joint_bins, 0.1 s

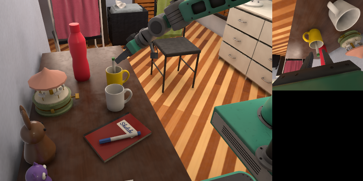R joints -42 3 43 79 -1 10 0, 546 440 918, 52 48 -71, -68 74 0, 37. Torso joints 458. Camera -308 605 1353, 79 -22 -58, -26 -96 1

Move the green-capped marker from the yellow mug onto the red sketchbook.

128 128 128 128 128 128 128 85 128
